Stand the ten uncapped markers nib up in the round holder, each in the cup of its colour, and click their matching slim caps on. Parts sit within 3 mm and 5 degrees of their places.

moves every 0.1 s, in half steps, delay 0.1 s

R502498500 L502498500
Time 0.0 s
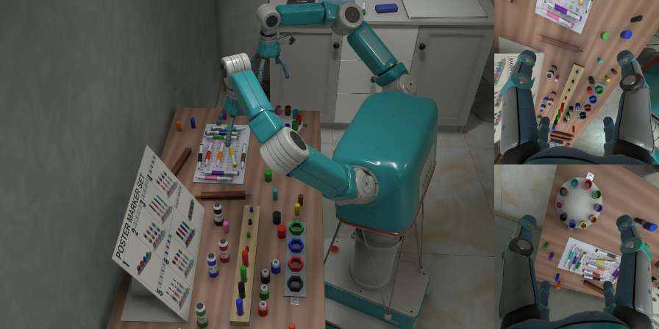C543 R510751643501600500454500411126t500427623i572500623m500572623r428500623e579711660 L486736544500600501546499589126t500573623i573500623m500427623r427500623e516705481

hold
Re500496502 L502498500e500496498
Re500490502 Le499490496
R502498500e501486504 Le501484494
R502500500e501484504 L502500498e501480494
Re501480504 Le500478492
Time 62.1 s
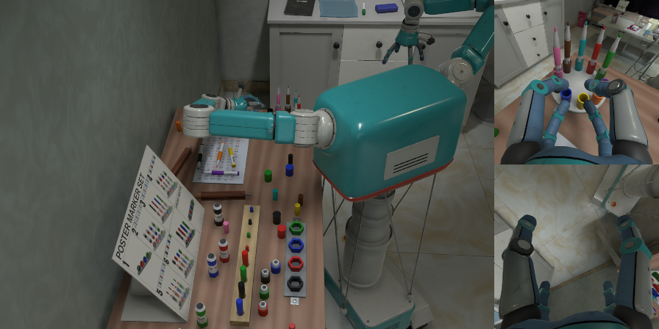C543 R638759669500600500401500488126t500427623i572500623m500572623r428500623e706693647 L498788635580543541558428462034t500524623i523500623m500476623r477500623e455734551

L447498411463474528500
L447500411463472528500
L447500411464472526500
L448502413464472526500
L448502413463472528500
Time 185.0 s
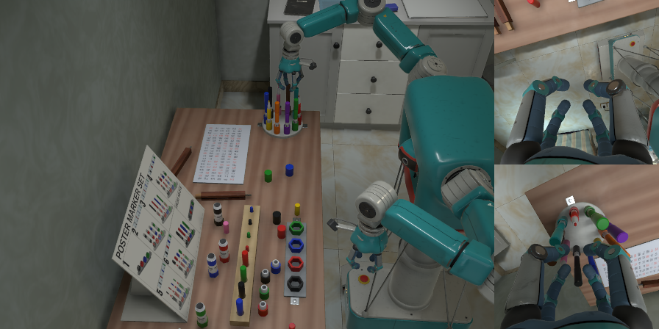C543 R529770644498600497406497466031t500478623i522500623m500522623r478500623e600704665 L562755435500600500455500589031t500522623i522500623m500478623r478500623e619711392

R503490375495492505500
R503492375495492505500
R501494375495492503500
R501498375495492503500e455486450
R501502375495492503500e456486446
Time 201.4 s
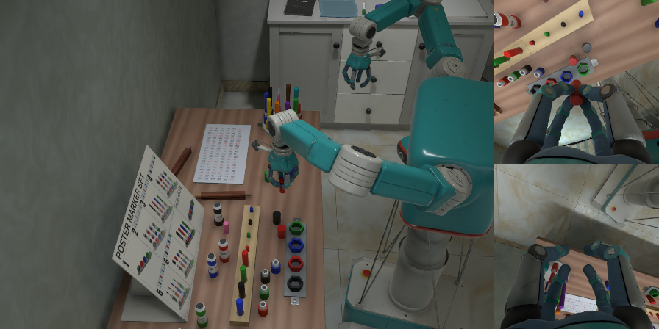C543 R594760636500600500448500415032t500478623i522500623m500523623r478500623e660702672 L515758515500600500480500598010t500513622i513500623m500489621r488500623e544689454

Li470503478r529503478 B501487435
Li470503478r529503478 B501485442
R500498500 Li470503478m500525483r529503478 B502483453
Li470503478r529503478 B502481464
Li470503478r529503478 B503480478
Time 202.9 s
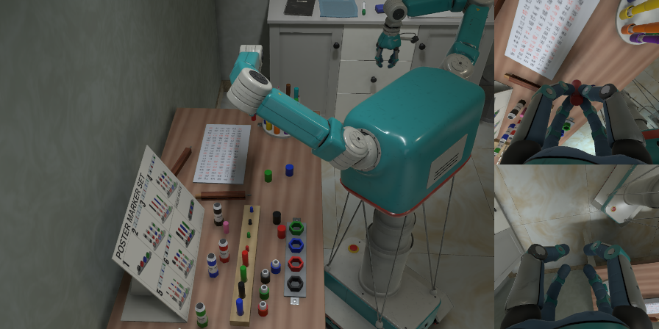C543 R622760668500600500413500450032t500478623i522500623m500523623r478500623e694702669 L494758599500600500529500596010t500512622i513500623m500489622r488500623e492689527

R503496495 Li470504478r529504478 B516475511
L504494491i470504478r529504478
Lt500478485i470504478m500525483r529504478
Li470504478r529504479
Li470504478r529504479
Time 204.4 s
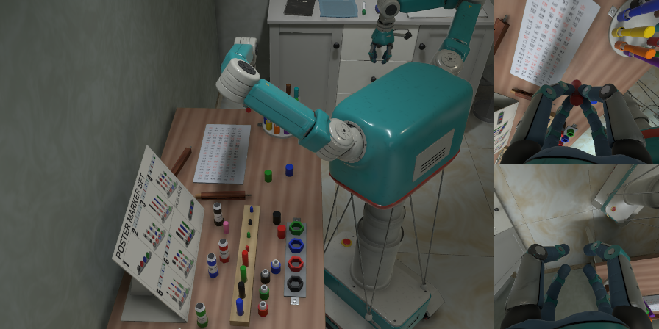C543 R617760674500600500413500451032t500478623i522500623m500523623r478500623e690702675 L493758609500600500537500593010t500512622i513500623m500488622r488500623e488689539

L582502561500520500500t500479486i470504478r529504479
L594504573502520500500i470504478r529504479e542494585
L601506577502520502500i470504478r529504479
L603506577500520502500i470504478r529504478
L598506572500520500500i470504478r529504478
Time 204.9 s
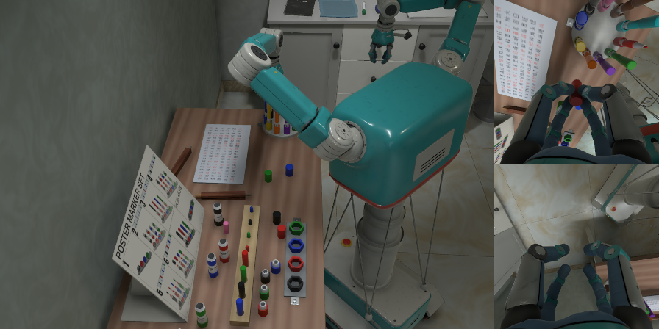C543 R617760674500600500413500451032t500478623i522500623m500523623r478500623e689702675 L514759625500600501552500585010t500512622i513500623m500488622r489500623e496688557

L591508567502520500500i470504478r529504479
L577506558502520500500i470504478r529504479
L560506545500520500500i470504478r529504479
L536512525500520500500i470504478r529504479
L514516509502518500500i470504478r529504479
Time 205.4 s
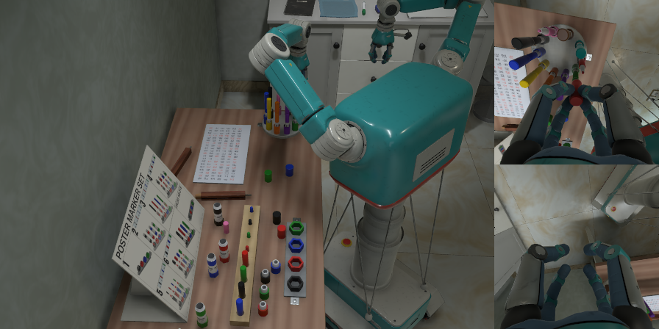C543 R617760674500600500413500451032t500478623i522500623m500523623r478500623e689702675 L537762642500600500568500574010t500512622i513500623m500488622r489500623e510693576

L502510500502510500500i470504478r529504479
L502502498i470504478r529504479
Li470504478r529504479
Li470504478r529504479
L500498498i470504478r529504479
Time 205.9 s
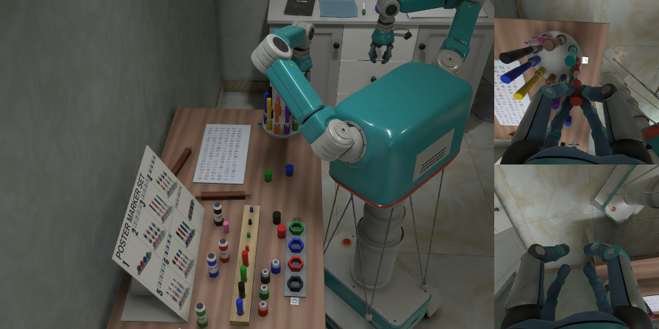C543 R617760674500600500413500451032t500478623i522500623m500523623r478500623e689702675 L539765644500600501573500568010t500512622i513500623m500488622r489500623e511695578

L501508496502500502500i470504478m500526482r529504479e502496500
L503520493i470504478r529504479e500498498
L501528496i470504478r529504479
L502534498502500500500i470504478r529504479
L500536498i470504478r529504479
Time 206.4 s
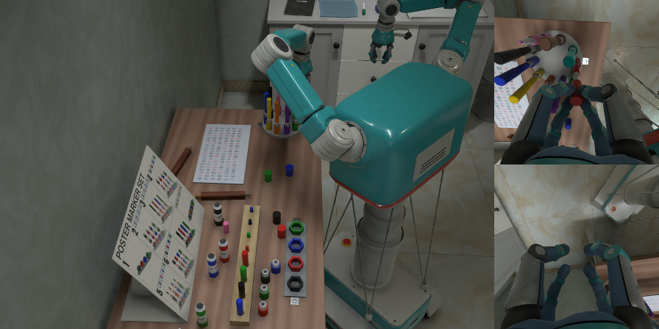C543 R617760674500600500413500451032t500478623i522500623m500523623r478500623e689702675 L539770643499600502573499568010t500512622i513500623m500488622r489500623e510696579

L502534498i470504478r529504479
L502528498i470504478r529504479
L502518500i470504478r529504479
L500514500i470504478r529504479
L500516498i470504478r529504479
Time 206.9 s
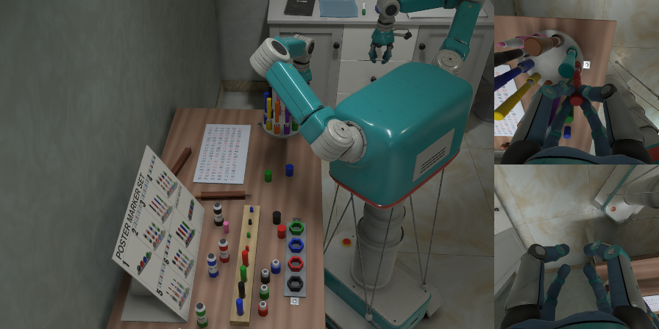C543 R617760674500600500413500451032t500478623i522500623m500523623r478500623e689702675 L539777643499600503573499568010t500512622i513500623m500488622r489500623e510699580

L500522498i470504478r529504479
L500528498i470504478r529504479
L499532496t500480488m500528480r530500478
L499538494
L499538494
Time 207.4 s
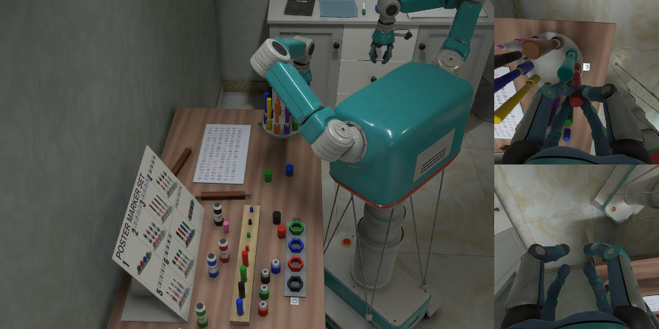C543 R617760674500600500413500451032t500478623i522500623m500523623r478500623e689702675 L539778644499600504573498568010t500512622i513500622m500488622r489500622e509700580

hold
hold
L499526494t500488494i482500490m500516491r518500490
L499514494t500499499i498500499m500502499r502500499
L497504496t500501500i501500500m500499500r499500500
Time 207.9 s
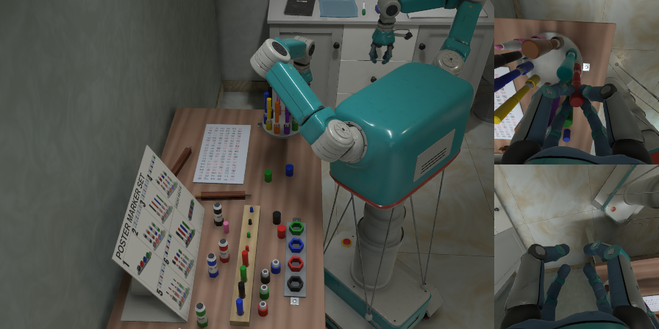C543 R617760674500600500413500451032t500478623i522500623m500523623r478500623e689702675 L539778643499600504573498568010t500512622i513500622m500489621r489500622e509700580

L499492496t500502500i502500500m500498500r498500500
L500476498498500500500t500503500i503500500m500497500r497500500
L500458498500498500500t500507500i507500500m500493500r492500500
L494440491502490500500t500508500i507500500m500493501r492500500
L483430479502480500500t500505500m500494501e493454465
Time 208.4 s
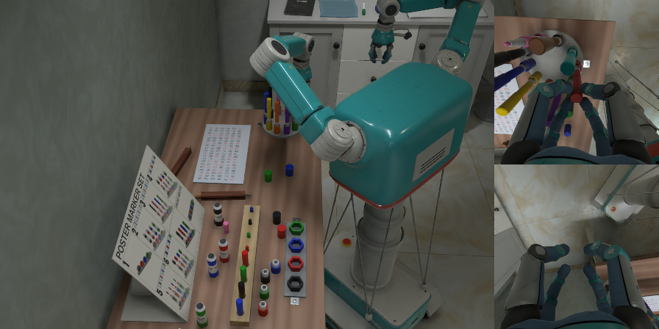C543 R617760674500600500413500451032t500478623i522500623m500523623r478500623e689702675 L538772643499600503572499569022t500519622i519500623m500483622r483500622e509696578

L457442448504470497500m500496501e468450435
L434462417505462497500t500501501r498500501e444454407
L420476400505458495500e437464392
L420480400505460495500
L420484400505460497500
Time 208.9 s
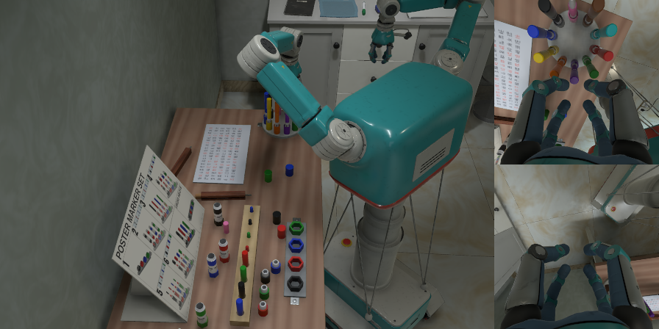C543 R617760674500600500413500451032t500478623i522500623m500523623r478500623e690702675 L523761624501600507547493588031t500523623i523500623m500478623r477500623e496685553

L420486400504460497500
L422486398504460497500
L426488397505460497500e476506370
L431488394505460497500e485516366
L437490390504460497500e491528365
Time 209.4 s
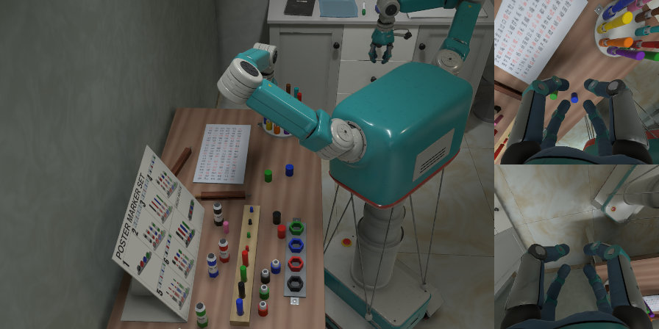C543 R617760674500600500413500451032t500478623i522500623m500523623r478500623e689702675 L504758600501599512515488598032t500523623i523500623m500478623r477500623e488685525

L440492386503458495500
L444492385505458497500
L450492384505460497500
L455494381504460497500
L459496378504460497500
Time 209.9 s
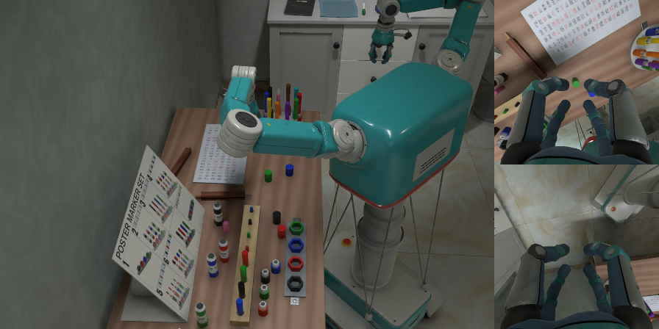C543 R617760674500600500413500451032t500478623i522500623m500523623r478500623e690702675 L487756566499598518473482594032t500523623i523500623m500478623r477500623e490705480

L463496377504460497500
L466498374504460497500
L468502374504458497500
Re498500500 L469510376504458497500e586564431
Re498500500 L472518383504462497500e594526440
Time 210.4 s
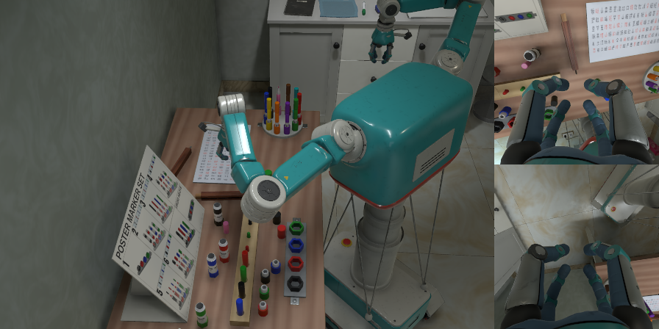C543 R617760674500600500413500451032t500478623i522500623m500523623r478500623e689702675 L478757536495598521442480579032t500523623i523500623m500478623r477500623e504729460

L481516418502474498500e571502459
L490512459500486500500e539494480
L494512481500490500500e522496489
L494514483502492498500e519494492
L496514480502492500500e521494492
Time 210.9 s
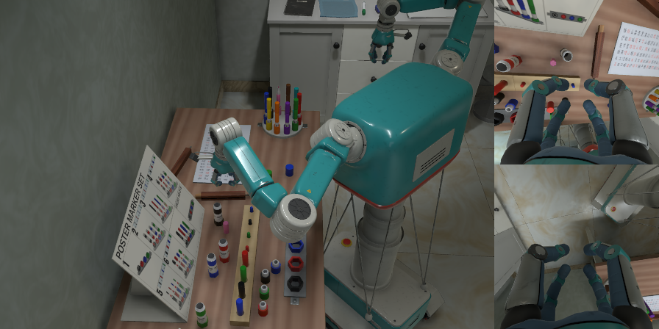C543 R617760674500600500413500451032t500478623i522500623m500523623r478500623e689702675 L474761517492597522425479563032t500523623i523500623m500478623r477500623e520732450

L496514480500492500500e521490492
L496514480500492500500e527474490
L496514480502492500500e527458494
L498512480502492498500e532430498
L498518482502490498500e532402508
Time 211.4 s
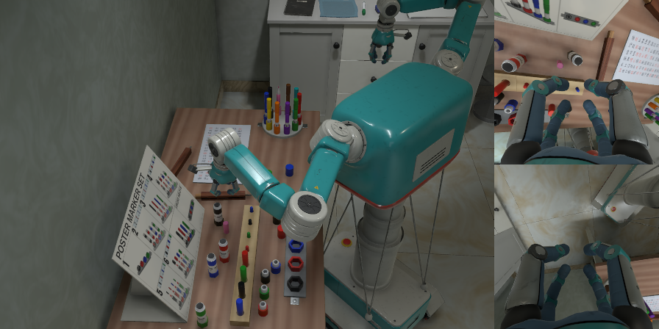C543 R617760674500600500413500451032t500478623i522500623m500523623r478500623e689702675 L472766511491597523420479556032t500523623i523500623m500478623r477500623e529722448

L498544488502482500500e524406516
L501570494504474499500e508440517
L501578496505468497500e494478509
L502572498505464497500e487494507
L502560500505466497500e485496505
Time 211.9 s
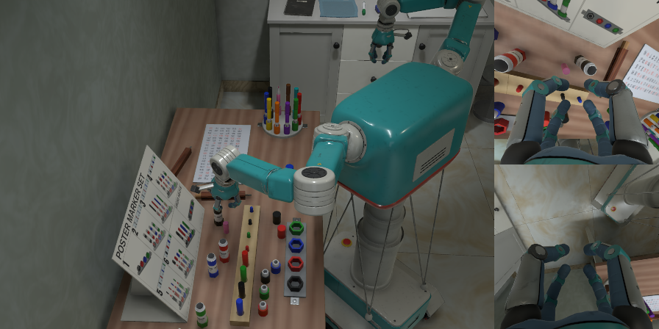C543 R617760674500600500413500451032t500478623i522500623m500523623r478500623e689702675 L471782509488596524409480537032t500523623i523500623m500478623r477500623e530708451

L502542500504474497500e487498505
L502524498502484500500
L502508500500492500500
hold
hold
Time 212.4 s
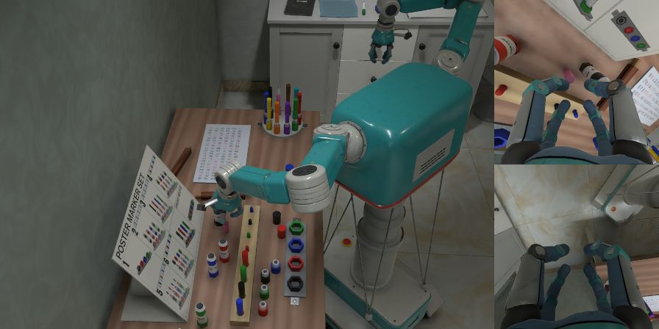C543 R617760674500600500413500451032t500478623i522500623m500523623r478500623e690702675 L472790509485596523404480520032t500523623i523500623m500478623r477500623e528708452

L500498498
L500504498
L500518500
L498532502
L501542504
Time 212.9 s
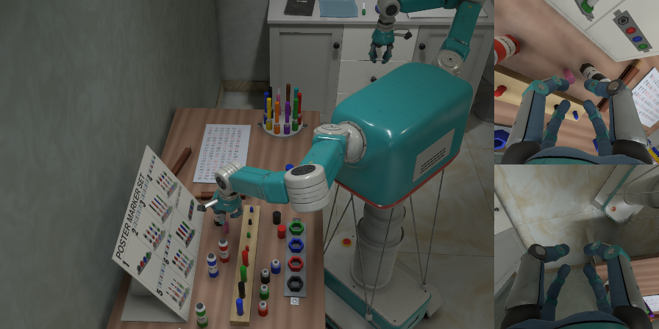C543 R617760674500600500413500451032t500478623i522500623m500523623r478500623e690702675 L472792509485596523404480520032t500523623i523500623m500478623r477500623e527707452

L501542504
L500538502
L500532500
L500522498
L500514498
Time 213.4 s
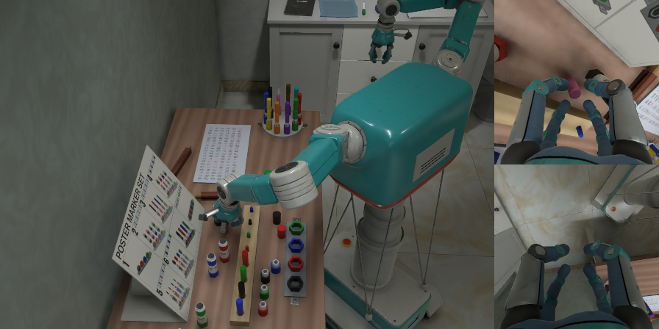C543 R617760674500600500413500451032t500478623i522500623m500523623r478500623e690702675 L471804510485596523404481520032t500523623i523500623m500478623r477500623e518708456

hold
L502500500
hold
hold
L500500500t500494500i495500500m500504500r506500500
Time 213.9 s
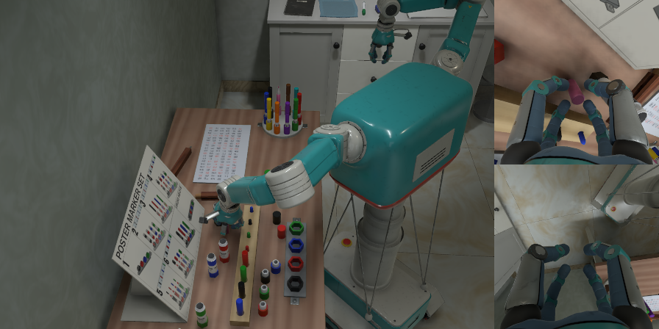C543 R617760674500600500413500451032t500478623i522500623m500523623r478500623e690702675 L471806510485596523404480520032t500523623i523500623m500478623r477500623e518708456

L500502500e499508496
Lt500494499m500504500r506500499e499506496
Lt500494499i495500500m500505500r506500499
Lt500495500i495500500r505500500
Lt500496500i495500500m500505500r505500500
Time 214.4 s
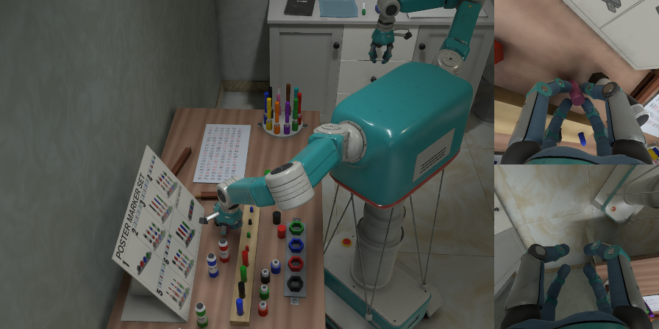C543 R617760674500600500413500451032t500478623i522500623m500523623r478500623e690702675 L471806510485596523404480520020t500516623i518500623m500482623r484500623e517709456

Lt500496500i495500500m500505500r505500500
L500492500t500501500i500500499m500501500r503500500
L500478500t500492495i487500493m500512493r512500493
L500460500t500484490i476500485m500523485r523500485
L502438500t500481488i473500482m500526482r526500481
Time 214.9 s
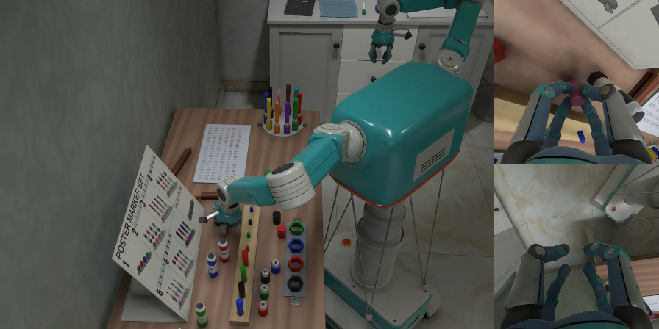C543 R617760674500600500413500451032t500478623i522500623m500523623r478500623e690702675 L471804510485596523404481520014t500513623i515500623m500486623r488500623e519708455

L500416498t500486491i478500486m500520487r520500487e549498482
L500396498t500486492m500520488r519500488e555500481
L501382504500502500500i477500486r518500489e546500486
L506382521500510500500t500484490i474500483m500523485r521500486e523500493
L513392542498520500500t500482489i472500481m501526483r524500484e496502501
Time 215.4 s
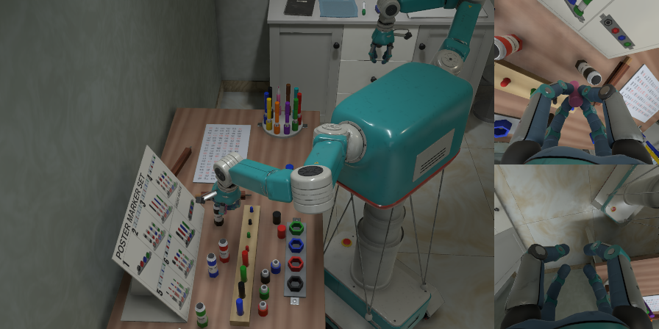C543 R617760674500600500413500451032t500478623i522500623m500523623r478500623e690702675 L472777510485596523404480521011t500511622i514500623m500487622r490500622e532708451

L520416569498530500500t500480487i470500478m501528480r526500481e466500511
L529440594498534500500m501528480e437500521
L535460609498536500500t500483490i472500481m501525484r522500485e417500533
L535476613498538500500t500487492i477500486m501520488r517500489e403500546
L536488615498538500500m501520488
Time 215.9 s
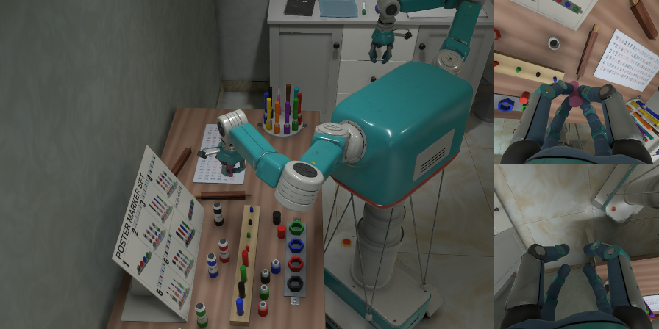C543 R617760674500600500413500451032t500478623i522500623m500523623r478500623e690702675 L478760530491596525413480545010t500511622i514500623m500487622r490500622e520707455

L536494615498536500500m501520488
L538498615498536500500i476500485m501520488
L538498617498536502500m502520488
L538498617498536502500m502520488
L536500617498536500500m502520488
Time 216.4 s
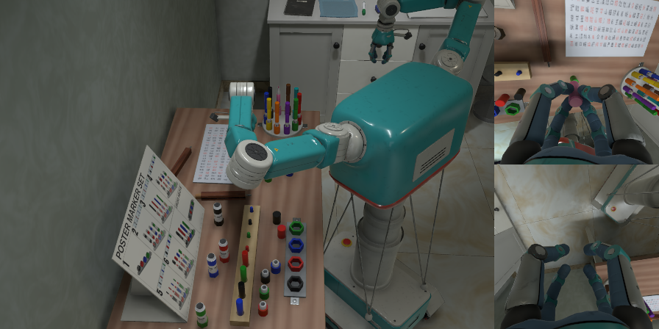C543 R617760674500600500413500451032t500478623i522500623m500523623r478500623e690702675 L488758562498597524434481573011t500511622i514500623m500487622r490500622e491709477

L536500617500536500500m502520488e439512631
L538500617500538500500m502520488
L538498617498538502500m502520488r517500490
L538500617498536502500t501486492m502520488
L538502617498536500500t501486492m503520488
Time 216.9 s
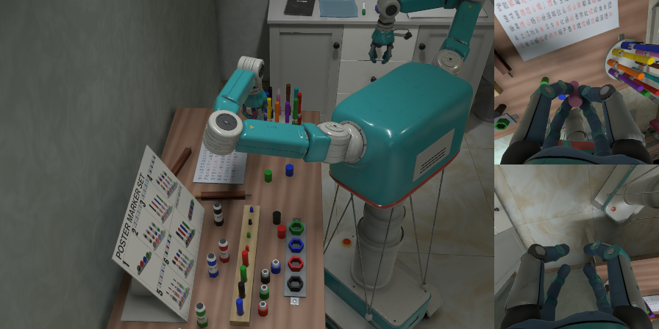C543 R617760674500600500413500451032t500478623i522500623m500523623r478500623e690702675 L498759594505598521464483592011t500511622i514500623m500487622r490500622e475713514

L540502616498536500500t501486492m503520488
L540500616498536502500t501485491i475500483m503521486r519501488e524506628
L538500617498536502500t501486492i476501485m503520488r517501490e538502625
L538500617500538502500t501484490i473501482m503523485r520501487
L538502617500538500500t501482489i471501480m503525483r523501485
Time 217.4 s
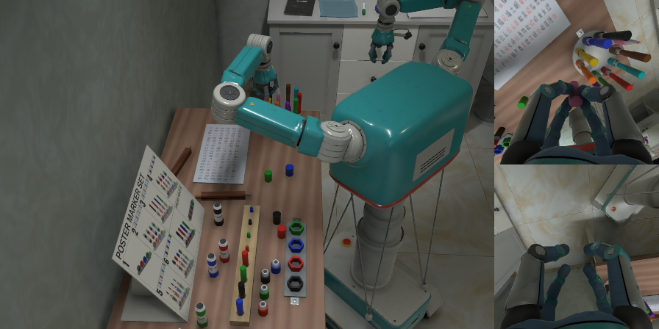C543 R617760674500600500413500451032t500478623i522500623m500523623r478500623e690702675 L508760626511598515497485599011t500511622i514500623m500487622r490500622e479715550

L537502613498536502500t501480487i469501476m503528480r525501482
L534504605498536502500t501481487m503528480
L528508588498536502500t501481487m503528480
L521512565498534502500t501481487m503527480
L511516534500528502500t501483489i472501480m504525483r521501486
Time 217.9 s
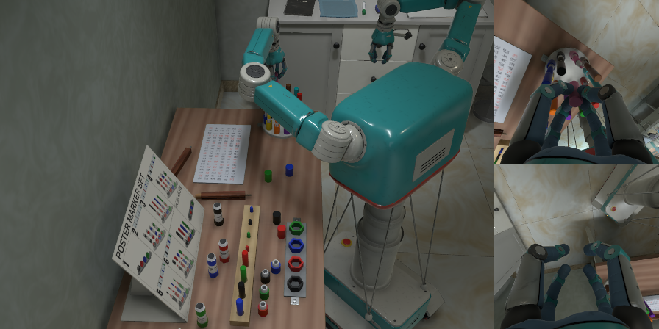C543 R617760674500600500413500451032t500478623i522500623m500523623r478500623e690702675 L518762657514599507534488593010t500511622i514500623m500487622r490500622e503719583

L504518509500520500500t501487492i476501485m504520488r516501490
L500512498500510500500t501487492i475501484m504520488
L500502498t501487492i475501484m504520488
Lt501486492i475501484m504520488
Lt501486492i475501484m504520488
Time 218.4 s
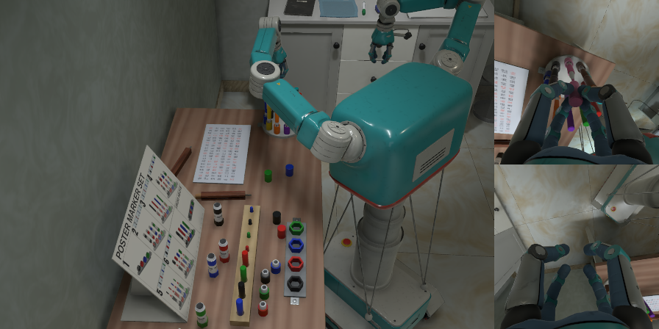C543 R617760674500600500413500451032t500478623i522500623m500523623r478500623e690702675 L519766660514599505546489588011t500511622i514500623m500487622r490500622e505721585

Lt501486492i475501484m504520488r516501491
L504502497503500504500t501486492i475501484m504520488r516501491
L507508496504500509500t501486492m504520488r516501491
L507512496504500511500t501486492m504520488
L505512497502500510500t501486492m504520488r516501491
L504522497501500506500t501486492m504520488r516501491
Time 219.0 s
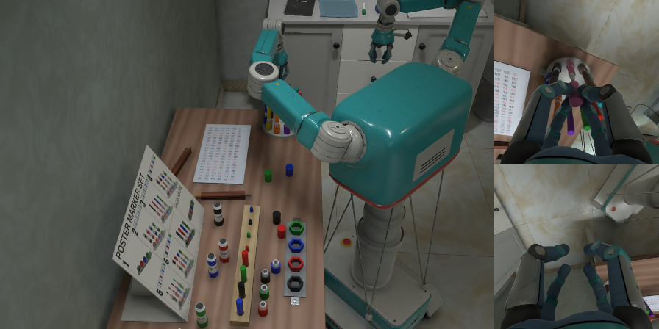C543 R617760674500600500413500451032t500478623i522500623m500523623r478500623e690702675 L520768659509599507546489588011t500511622i514500623m500487622r490500622e504721584

L502530498t501486491i475501483m504520488r516501490
L500536498t501486492i475501483m504520488r516501491
L502534498t501486492i475501483m504520488r516501491
L504526497t501486492i475501483m505520488r516501491
L502520500t501486492i475501483m505520488r516501491
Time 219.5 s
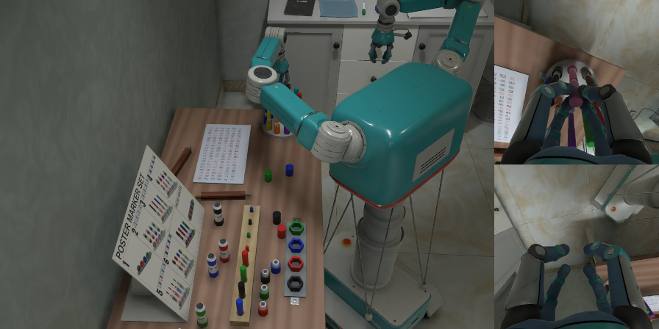C543 R617760674500600500413500451032t500478623i522500623m500523623r478500623e690702675 L520776659506599508546490588011t500511622i514500623m500487622r489500622e503725584

L500516500t501486492i475501483m505520488r516501491
L500520498t501485490i474501482m505521486r517501489
L500528498t501483489i471501479m504524484r520501487
L500532498t501481488i469501477m504526482r522501485
L501530496t500480487i470500479m500527481r526500480
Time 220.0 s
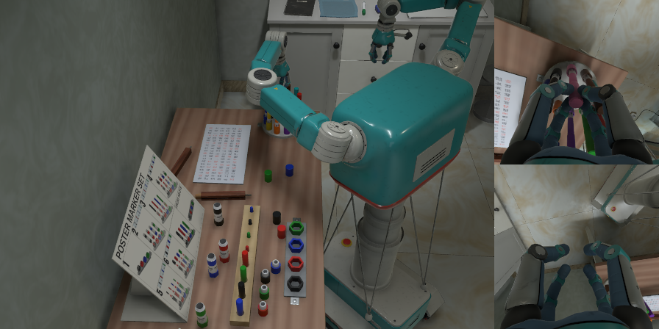C543 R617760674500600500413500451032t500478623i522500623m500523623r478500623e690702675 L520779660506599509546489588010t500511622i514500622m500487621r490500621e502727584

L501530496r526500481
hold
hold
L499520496t500490494i483500491m500515492r514500492
L500510498t500499500i499500500m500501500r501500500
L500500498t500501500i501500500m500499500r499500500
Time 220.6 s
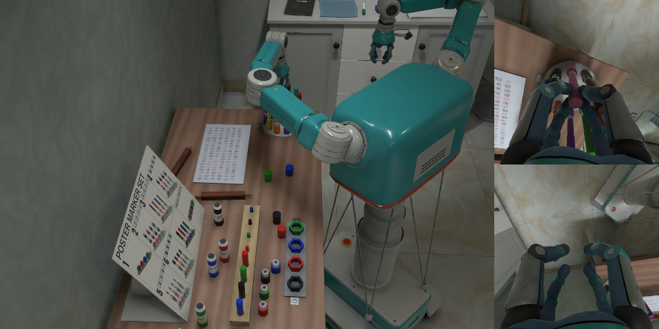C543 R617760674500600500413500451032t500478623i522500623m500523623r478500623e690702675 L520779659506599509546489588010t500511622i515500622m500488621r491500621e502727584

L500490498t500502500i502500500m500498500r498500500
L500476498t500503500i503500500m500497500r497500500
L502458498t500509500i507500500m500492500r491500500
L508436490t500518500i516500500m500482501r481500501
L516426480t500524500i522500500m500475501r474500501
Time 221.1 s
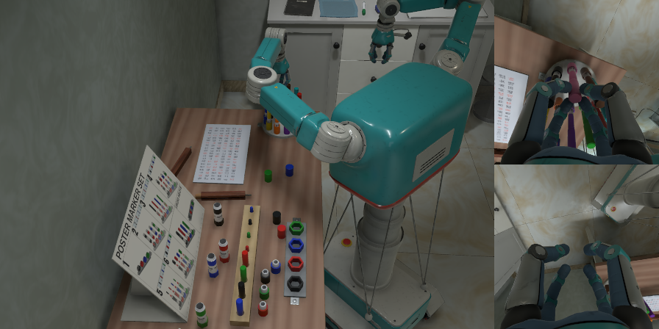C543 R617760674500600500413500451032t500478623i522500623m500523623r478500623e690702675 L520774659506599508546490588020t500516622i519500623m500483622r486500621e503724584

L530430465t500522500i521500500m500478501r475500501
L543442450r483500501
L550452443t500506500
L553458440
L553462440
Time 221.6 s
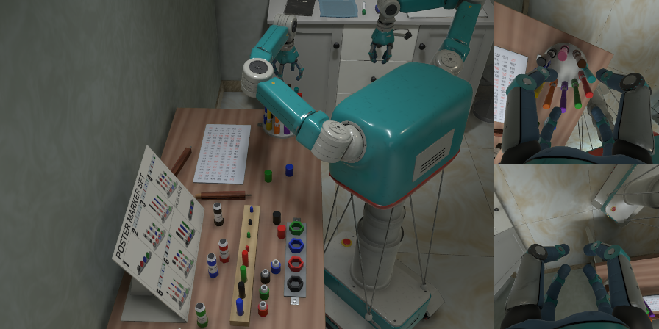C543 R617760674500600500413500451032t500478623i522500623m500523623r478500623e690702675 L529758649506599508546490588073t500543623i543500623m500457623r457500623e499714578

L553466440
L550468443
L543472450
L531478463
L521486475
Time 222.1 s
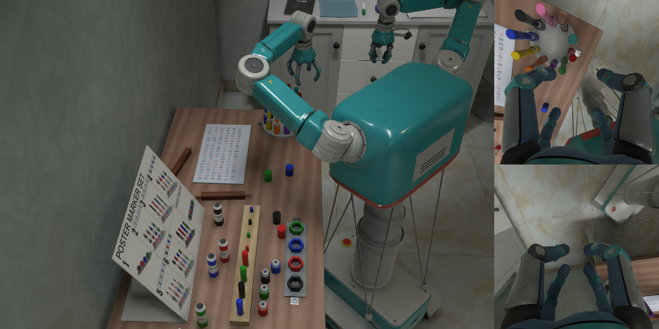C543 R617760674500600500413500451032t500478623i522500623m500523623r478500623e690702675 L543749633506599508547490588074t500544623i544500623m500456623r456500623e496707572

L510492488
hold
hold
L502498500
hold
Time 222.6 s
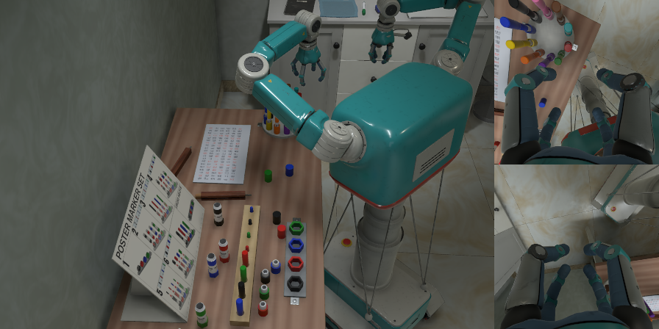C543 R617760674500600500413500451032t500478623i522500623m500523623r478500623e690702675 L545748631506599508546490588074t500544623i544500623m500456623r456500623e496707572

hold
hold
hold
hold
hold
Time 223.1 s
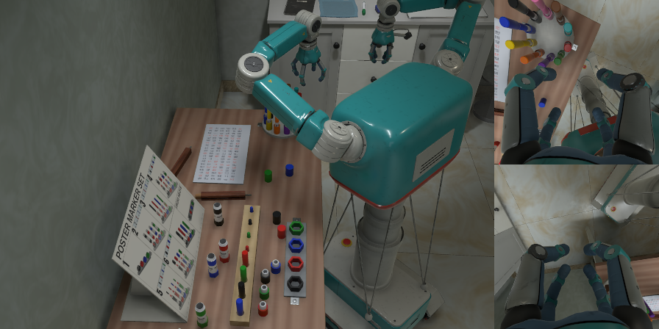C543 R617760674500600500413500451032t500478623i522500623m500523623r478500623e690702675 L545748631507599508547490588074t500544623i544500623m500456623r456500623e496707572

hold
hold
hold
hold
hold
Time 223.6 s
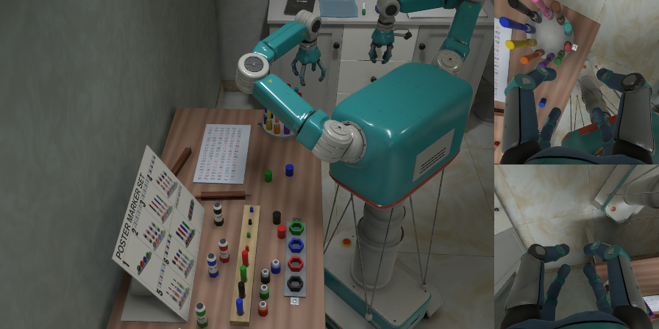C543 R617760674500600500413500451032t500478623i522500623m500523623r478500623e690702675 L545748631507599508547490588074t500544623i544500623m500456623r456500623e496707572

hold
hold
hold
hold
hold
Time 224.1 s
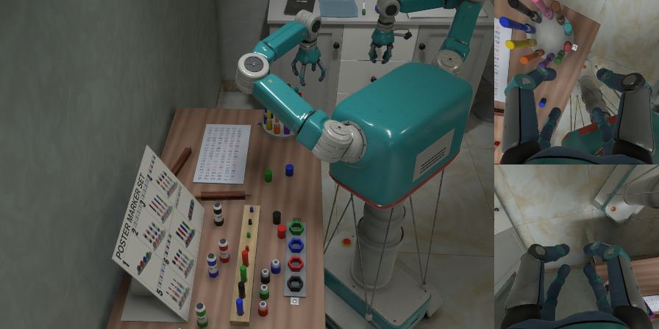C543 R617760674500600500413500451032t500478623i522500623m500523623r478500623e690702675 L545748631507599508547490588074t500544623i544500623m500456623r456500623e496707572

done
